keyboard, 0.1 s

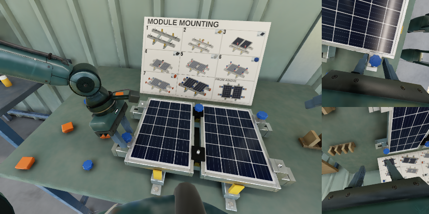R 407 245 270, 8 86 50, -99 1 13, 60. L -108 381 272, 29 96 -5, -18 0 -98, 44. Base. Head 8 43. Camera 507, 0 68 73, 100 0 0

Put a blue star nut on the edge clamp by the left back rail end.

L> a2 r11
